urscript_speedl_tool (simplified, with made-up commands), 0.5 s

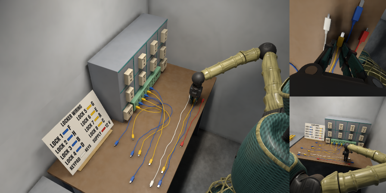R 366 1236 1190, 3 100 4, 90 -1 -43, 21. Base. Camera 1265, 0 71 71, 100 0 0

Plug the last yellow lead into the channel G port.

speedl(in_tool([0.000, 0.000, 0.009, 0.00, 0.00, 0.00]), a=5)
rq_move(207)
set_base([0.000, 0.000, 0.000])
